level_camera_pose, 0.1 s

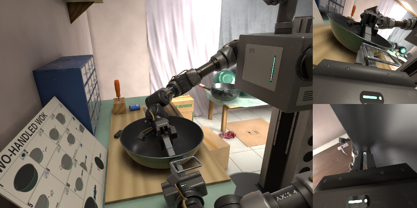R 32 389 523, 22 28 -93, 11 94 31, 12. L 40 403 492, -16 -1 99, 96 -23 15, 7. Base. Camera 475, -2 36 93, 100 5 0
R508597381522528407511594531012 L510601373484499599596477515007 B500500500

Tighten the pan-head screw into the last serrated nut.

R508597381522528406483595524012 L510601373484499599596477515000
